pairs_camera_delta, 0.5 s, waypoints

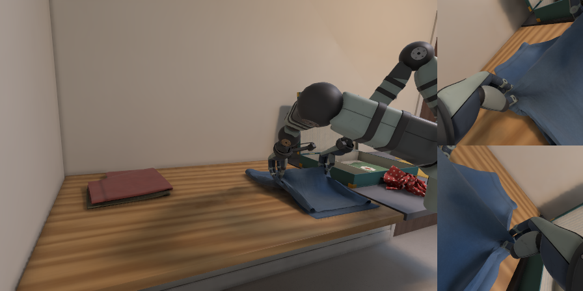R 433 107 1030, -13 99 11, -52 -16 84, 0, tips 15 34 103, 18 49 106, 2 45 105, -10 40 103. L 229 113 944, 11 96 27, 27 23 -93, 0, tips 12 -37 102, 19 -48 105, 4 -49 106, -10 -42 102. Base. Camera 1156, 5 -98 -22

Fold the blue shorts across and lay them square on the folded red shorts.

R: position x=+2 y=-42 z=-10 rotation rx=-0.1 ry=+0.0 rz=+0.0 thumb thumb_x=+3 thumb_y=+30 thumb_z=-18 index index_x=-2 index_y=-23 index_z=-12 middle middle_x=+2 middle_y=-10 middle_z=-5 ring ring_x=+0 ring_y=+1 ring_z=+0 | L: position x=+2 y=-45 z=-10 rotation rx=+0.1 ry=+0.6 rz=-0.2 thumb thumb_x=+5 thumb_y=-29 thumb_z=-18 index index_x=-2 index_y=+22 index_z=-11 middle middle_x=+0 middle_y=+12 middle_z=-6 ring ring_x=+0 ring_y=+0 ring_z=+0 | base forward=+0 left=+1 turn_left=+0.0
